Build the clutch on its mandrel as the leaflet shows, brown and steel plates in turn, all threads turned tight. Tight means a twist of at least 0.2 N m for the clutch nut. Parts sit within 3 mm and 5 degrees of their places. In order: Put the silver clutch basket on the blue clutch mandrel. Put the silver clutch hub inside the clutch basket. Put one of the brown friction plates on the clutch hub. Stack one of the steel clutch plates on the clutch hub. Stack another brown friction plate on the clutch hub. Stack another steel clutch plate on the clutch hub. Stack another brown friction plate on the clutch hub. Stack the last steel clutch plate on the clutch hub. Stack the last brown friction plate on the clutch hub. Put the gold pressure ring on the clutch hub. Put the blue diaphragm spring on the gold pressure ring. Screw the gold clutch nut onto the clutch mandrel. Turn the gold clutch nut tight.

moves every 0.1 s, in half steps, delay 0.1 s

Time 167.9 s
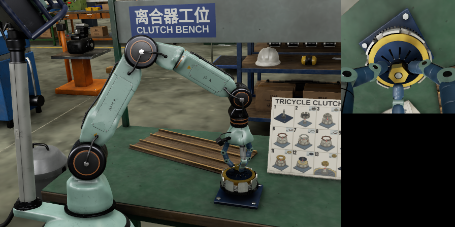C520 R548663556500600500478500598037t500474647i523513646m477513647e472558553

R500498500501394498500t500505500i496498500m504497500
R500500500500392500500
R500500500500400500500t500505500m504498500
R500500500500438500500t500505500i496498500m505498500
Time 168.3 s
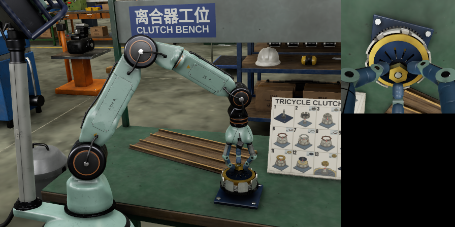C520 R548663556500600500414500551030t500477647i520512646m480511647e472558553

R500500500500476500500t500505500m505498500
Rt500501500i496498500m501500500
Rt500503499i498499499m504498498
R500500500500508500500t500507496i492496496m509495495
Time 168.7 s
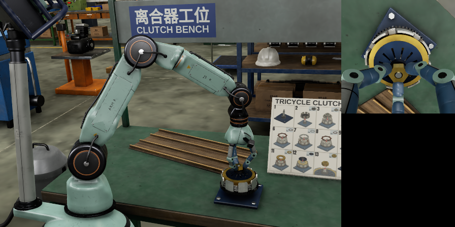C520 R548662556500600500403500525025t500480647i518510647m483510647e472558553

R500500500500546500500t500509496i491495495m511494495
R500500500500586500500m510494495
R500500500500604500500i490495496m510493495
R500500500500608500500t500509496i489494495m511492494
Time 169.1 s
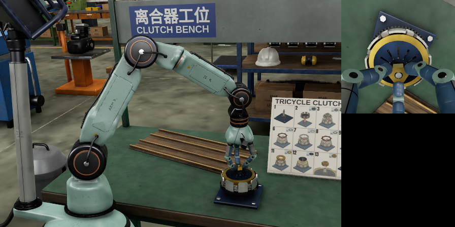C520 R548663556500600500417500555023t500481646i518510646m484510646e472558553

R500500500500608500500t500510496i487494494m512492494
R500500500499608502500t500511495m513491493
R500500500499606502500
R500500500498606499500
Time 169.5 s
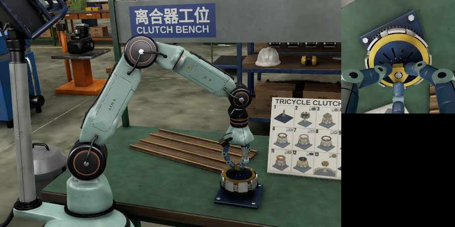C520 R548663556500600500483500599022t500481646i517509646m484510646e472558553

R500500500498608499500
R500500500500608500500
R500500500500608500500
R500500500500608500500
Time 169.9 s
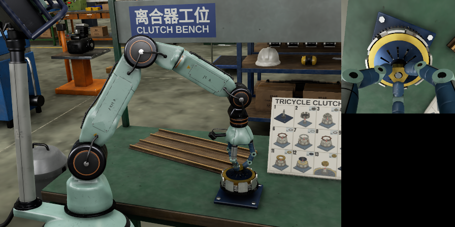C520 R548663556500600500559500581022t500481646i517509646m484509646e472558553

R500500500500606500500
R500500500500608500500
R500500500499608502500
R500500500499606502500
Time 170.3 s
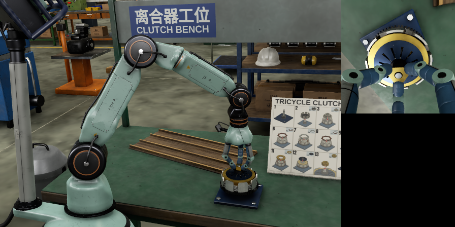C520 R548663556500600500598500522022t500481646i517509646m484509646e472558553

R500500500500606500500
R500500500500608500500
R500500500500608500500
R500500500498608499500
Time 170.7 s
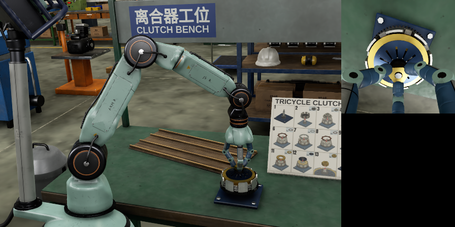C520 R548663556500600500578500437022t500481646i517509646m484509646e472558553

R500500500498606499500
R502500501500606500500
R502500501500606500500
R500500500499608502500
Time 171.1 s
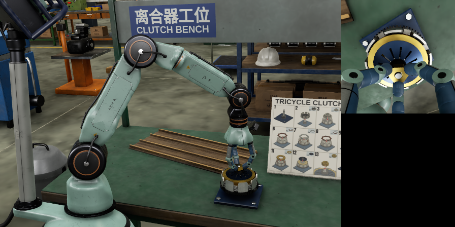C520 R548663556500600500508500400022t500481646i517509646m484509646e472558553

R500500500499608502500
R500500500500602500500t500508496i490495495m509493495
R500500500500566500500t500503499i497498499m503498499
R500500500500528500500t500499500i501501500m499501500
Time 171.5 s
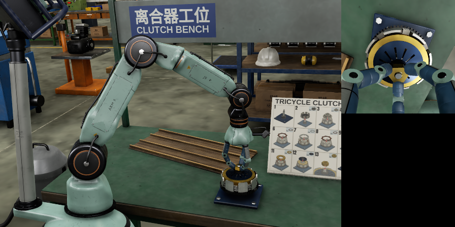C520 R548663556500600500435500424022t500481646i517510646m484509646e472558553

R500500500500508500500t500497500i503502500m497502500
Rt500495500i504503500m496502500
Rt500493500i505503500m494503500
Rt500496500i503502500m496502500
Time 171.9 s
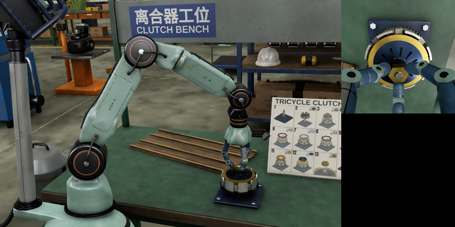C520 R548663556500600500425500433029t500478646i520511646m481511647e472558553

R500500500500492500500
R500500500500454500500
R500500500500414500500
R500500500500396500500
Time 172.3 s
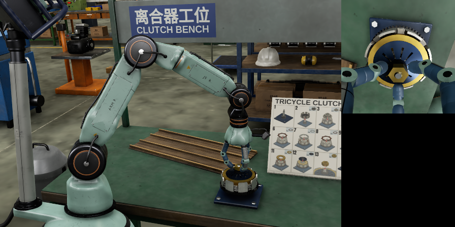C520 R548663556500600500430500428037t500474647i523513646m477513647e472558553

R500500500500392500500
R500500500501392498500
R500500500503392500500
R500500500500392500500
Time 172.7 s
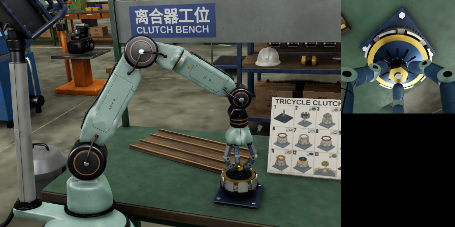C520 R548663556500600500511500401037t500474647i523513646m477513647e472558553

R501500498500392500500
R500500500500392500500
R500500500502392501500
R500500500502394501500
